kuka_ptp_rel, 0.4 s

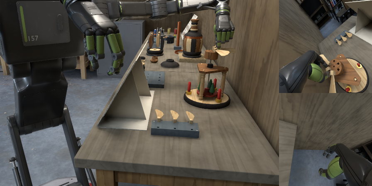R joints 101 21 -84 97 -112 81 -116, 523 5 320, 0 1 -100, 97 23 0, 45, tips 15 17 124, 24 77 126, 6 77 125, -10 40 66, -22 40 59. L joints 106 92 -91 49 115 -95 -82, 306 684 259, 0 4 -100, -74 67 3, 4, tips 15 -32 124, 16 -59 126, 7 -44 66, -10 -42 59, -22 -41 53. Torso joints 451. Base. Camera 1004 -238 464, -76 54 -36, 57 82 1

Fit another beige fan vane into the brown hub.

R: GRIP(44.8)
L: PTP_REL {A1 1.85, A2 -2.31, A3 2.97, A4 -2.22, A5 -3.13, A6 -3.18, A7 1.48}
L: GRIP(5.5)
L: SET_thumb({thumb_x -0.1, thumb_y -1.5, thumb_z 0.0})
L: SET_index({index_x -0.5, index_y -2.4, index_z 0.1})
L: SET_middle({middle_x 0.1, middle_y -1.1, middle_z 3.9})
L: SET_ring({ring_x 0.2, ring_y 0.3, ring_z 2.0})
L: SET_little({little_x -0.4, little_y 0.0, little_z 3.1})
